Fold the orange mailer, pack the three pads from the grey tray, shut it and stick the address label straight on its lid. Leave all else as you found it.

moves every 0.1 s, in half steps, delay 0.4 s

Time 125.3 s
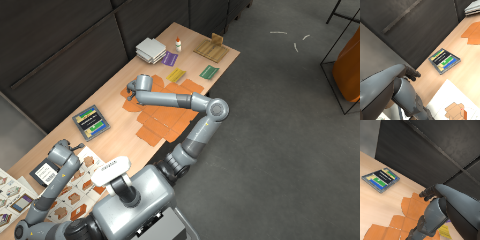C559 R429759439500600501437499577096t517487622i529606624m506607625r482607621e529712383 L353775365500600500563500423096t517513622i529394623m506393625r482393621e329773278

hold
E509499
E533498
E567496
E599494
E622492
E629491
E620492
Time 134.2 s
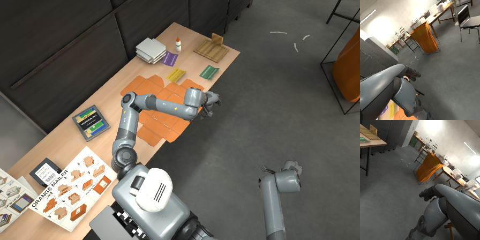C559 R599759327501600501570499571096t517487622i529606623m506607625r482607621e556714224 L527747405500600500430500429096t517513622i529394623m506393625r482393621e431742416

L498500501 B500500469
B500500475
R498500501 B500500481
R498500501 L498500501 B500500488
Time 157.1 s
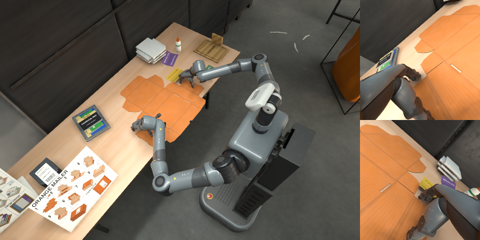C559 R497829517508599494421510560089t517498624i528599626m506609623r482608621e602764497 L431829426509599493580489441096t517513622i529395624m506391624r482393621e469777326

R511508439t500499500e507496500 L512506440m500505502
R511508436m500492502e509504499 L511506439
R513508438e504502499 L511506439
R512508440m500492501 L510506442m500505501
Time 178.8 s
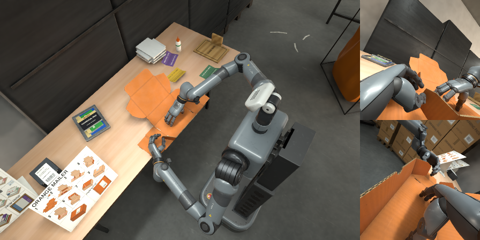C559 R479830448490599505433497426096t517487621i529606623m506608625r482608621e578760495 L459818409540529587580534451017t518465621i525434623m506428624r485428621e519810291

Rm500494501 L544510532t500501500
L545510522t500499500
L536508514502500499500t500497500
L522508507t501497500
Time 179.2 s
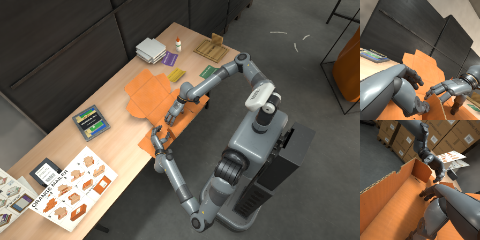C559 R479830448491599505433497426096t517487621i529606623m506608624r482608621e578760495 L463818420543530585581530449042t516486624i526427624m506426625r485426621e510807292

L508504504t501496500
Lt501497500
Lt500497500
Lt500498500
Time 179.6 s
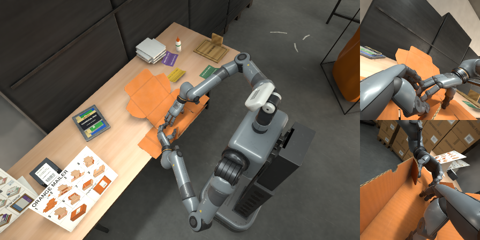C559 R479830448491599505433497426096t517487621i529606623m506608624r482608621e578759495 L472819425543529585581530449042t516485624i526427624m506426625r485427621e510806292

hold
Lt500499500
hold
hold
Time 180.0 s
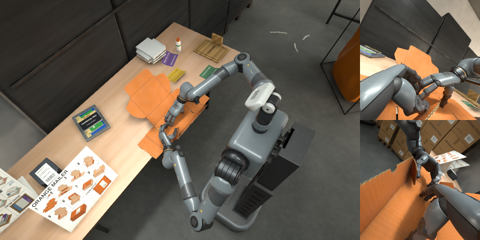C559 R479830448491599505433497426096t517487621i529606623m506608624r482608621e578759495 L474820426543529585581530449038t517481624i526427624m506426625r485427621e511807292

hold
hold
Lt499501500
hold
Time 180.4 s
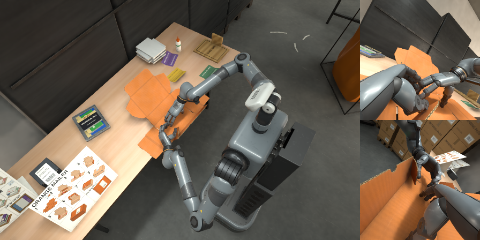C559 R479830448491599505433497426096t517487621i529606623m506608624r482608621e578759495 L474820426543529585581530449036t517479624i526427624m506426625r485427621e511807292

Rm500493502
hold
Rt502504501 L495500496t500505500i500496500m500497500r500496500
L483498485t500506500e503496493
Rm500493501 L467494470498500501500t500507500m500496500e514502492
L452490453500500503500t500512499i501493500m500492500r499493500
L443486440t500507499i500497500m500496500r500497500
L436482432502502503500t500508500i501493500m500493500r499492500
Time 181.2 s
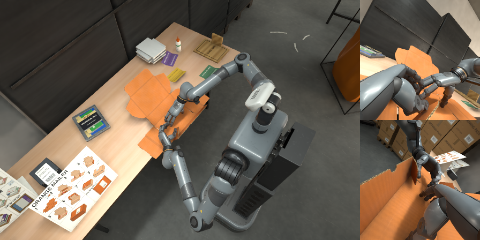C559 R479830448491599505433497426096t517487621i529606623m506608625r482608621e578760495 L473819425543529585581530449039t517481624i526425624m506425625r485425621e510806292

L442486431503502498500t500501500i500497500m500497500r500496500
L466492431501502484500t500505501i501491501m500492500r499492500
R507512500 L496500435499500471500t500501500i500497500m500497500r500497500
R507494500 L517506444499500467500t500506500i501493500m500493500r499493500
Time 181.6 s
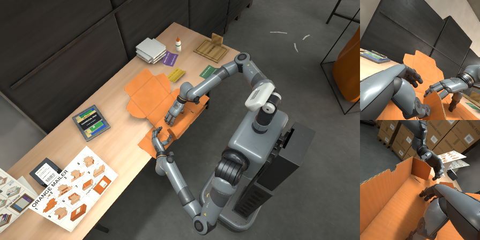C559 R479830448491599505433497426096t517487621i529606623m506607624r482608621e578760495 L463817414543530585580531449055t517491623i527419624m506419625r484419621e514807289

R506468498498502497500 L528508453498502465500t500503500i500497500m500497500r500497500
R502434496499504498500t501501500m500499500e507464507 L534508457499502464500t500508500i501492500m500492500r499492500e528472463
R504422495499510498500t499497500m500505500e509456506 L534508454499500464500t500503500i500498500m500497500r500498500e529472465
R509440489498524494500t498496499m500506499 L534510454500500466500t500507500i501494500m500493500r499493499e532474468
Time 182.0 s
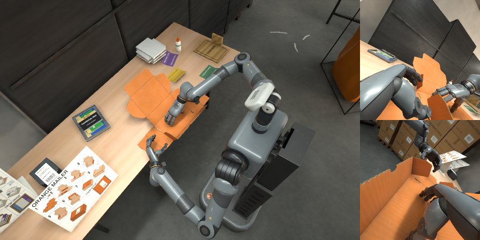C559 R479830448491600504433497426096t517489622i529606623m506606624r482608621e578759495 L458815399547523585584520449065t516494624i527413625m506412625r484412621e519805285

R514466485499534491500 L532510456500502466500t500503500m500496500r500496499e532474473
R514484485499536491500 L534510457499502464500t501508500i501491500m500491500r499491500
R512494486497536492500 L534520462499502467500t501503500i500497500m500496500r500496500
R513498484497536492500 L533544470498502472500t501507499i501494499m500493500r499494500
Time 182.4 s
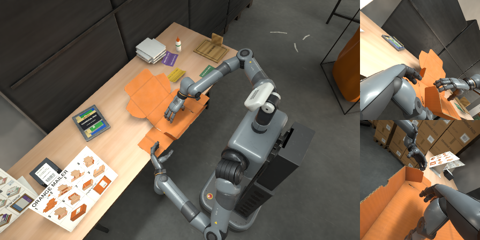C559 R480819447492600504430497429096t519490622i529606623m506603625r482608621e580753496 L464816390551513585586500448078t516501624i528406625m506406625r483406622e526800277

R513498484499536491500 L529566482500500478500t500505499i500495499m500495500r500495500
R513498484499536491500 L520580498499500488500
R513498484499536491500t500488495r500501500 L509576513
R512496486500536493500t500484493i500502500m500501500 L494550526
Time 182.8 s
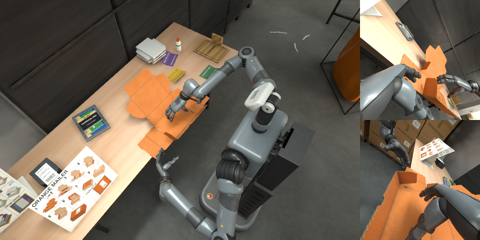C559 R483814444500600503414501450096t517487621i529606623m506607624r482608621e582750496 L471819381553500584582477448093t517508623i529398625m506398625r482398621e533794272

R512496486500536493500t500493496i500501500 L483524531
R514498485497536492500t500505502 L478508528
R514498485499536491500m500501499 L482500520
R514496485499536491500
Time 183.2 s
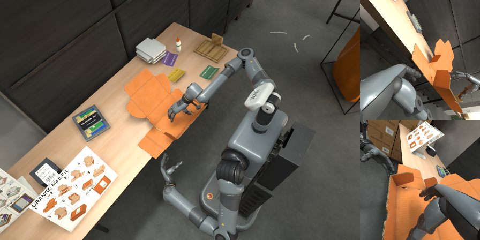C559 R486813440507600501403507478096t517482619i529607623m506607624r482608621e582752496 L476835381553494584579469448096t517513622i529395624m506394625r482393621e537799275

R513496484499536491500t500504502 L497498502
R513498484499536491500
R514498485499536491500t500501501i500501500r500500499
R514496485499536491500e474496491
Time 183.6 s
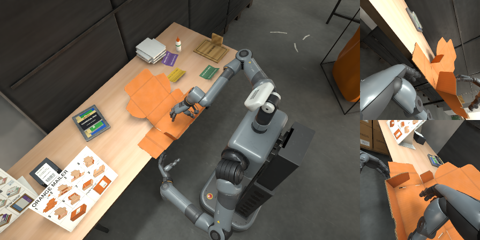C559 R489812437513599497401513505096t517483620i529607623m506608624r482609621e579754495 L472837386554495584579469448096t517513622i529395624m506394625r482393621e532803279

R514496485500536493500
R515498487500536493500r500501500
R512500489500530493500
R505500494499514496500
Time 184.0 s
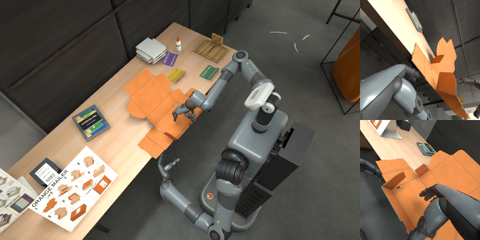C559 R492812434517598492406518529096t517485621i529608623m506609624r482609620e575755494 L471836386554495584579469448096t517513622i529395624m506394625r482393621e531803279

hold
hold
R500500500500500500500
Le495498496
